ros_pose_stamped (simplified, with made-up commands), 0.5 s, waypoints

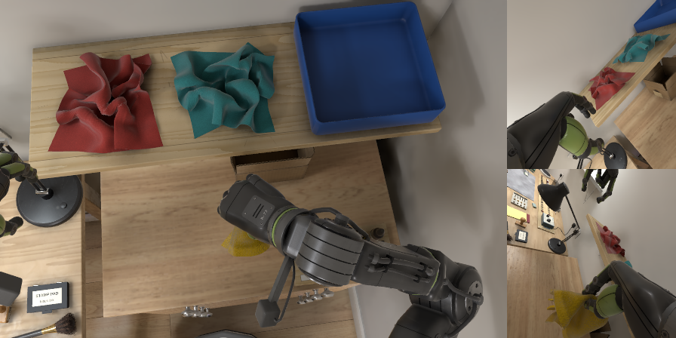R 432 -170 351, 22 -1 -98, 69 71 14, 2, tips 9 32 125, 24 46 124, 7 52 127, -10 43 56, -22 42 51. L 501 133 442, 21 -3 -98, -92 34 -21, 48, tips 15 -15 124, 24 -78 125, 6 -78 125, -9 -41 66, -21 -39 60. Base. Camera 277 -144 1044, 31 -8 -95, -22 -98 1
right_pose: {position: {x: 0.4322, y: -0.1698, z: 0.3509}, orientation: {x: 0.380, y: 0.919, z: 0.035, w: 0.103}}
right_gripper: {position: 0.0024}
right_thumb: {thumb_x: 0.0094, thumb_y: 0.0319, thumb_z: 0.1249}
right_index: {index_x: 0.0238, index_y: 0.0463, index_z: 0.1244}
right_middle: {middle_x: 0.0068, middle_y: 0.0524, middle_z: 0.1266}
right_ring: {ring_x: -0.0101, ring_y: 0.0427, ring_z: 0.0557}
right_little: {little_x: -0.0220, little_y: 0.0420, little_z: 0.0509}
left_pose: {position: {x: 0.5006, y: 0.1333, z: 0.4416}, orientation: {x: -0.569, y: 0.815, z: -0.075, w: 0.079}}
left_gripper: {position: 0.0479}
left_thumb: {thumb_x: 0.0147, thumb_y: -0.0153, thumb_z: 0.1241}
left_index: {index_x: 0.0238, index_y: -0.0782, index_z: 0.1254}
left_middle: {middle_x: 0.0065, middle_y: -0.0782, middle_z: 0.1251}
left_ring: {ring_x: -0.0095, ring_y: -0.0405, ring_z: 0.0658}
left_little: {little_x: -0.0212, little_y: -0.0391, little_z: 0.0595}
base: {forward: 0.0000, left: 0.0000, turn_left: 0.000}

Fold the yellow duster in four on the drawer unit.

right_pose: {position: {x: 0.4412, y: -0.0927, z: 0.2748}, orientation: {x: 0.245, y: 0.968, z: 0.013, w: 0.059}}
right_gripper: {position: 0.0000}
right_thumb: {thumb_x: 0.0181, thumb_y: 0.0669, thumb_z: 0.1104}
right_index: {index_x: 0.0182, index_y: 0.0334, index_z: 0.1174}
right_middle: {middle_x: 0.0043, middle_y: 0.0351, middle_z: 0.1165}
right_ring: {ring_x: -0.0102, ring_y: 0.0425, ring_z: 0.0558}
right_little: {little_x: -0.0214, little_y: 0.0413, little_z: 0.0512}
left_pose: {position: {x: 0.5008, y: 0.1339, z: 0.4416}, orientation: {x: -0.570, y: 0.815, z: -0.075, w: 0.080}}
left_gripper: {position: 0.0480}
left_thumb: {thumb_x: 0.0148, thumb_y: -0.0152, thumb_z: 0.1241}
left_index: {index_x: 0.0238, index_y: -0.0787, index_z: 0.1254}
left_middle: {middle_x: 0.0065, middle_y: -0.0781, middle_z: 0.1257}
left_ring: {ring_x: -0.0095, ring_y: -0.0407, ring_z: 0.0658}
left_little: {little_x: -0.0209, little_y: -0.0391, little_z: 0.0590}
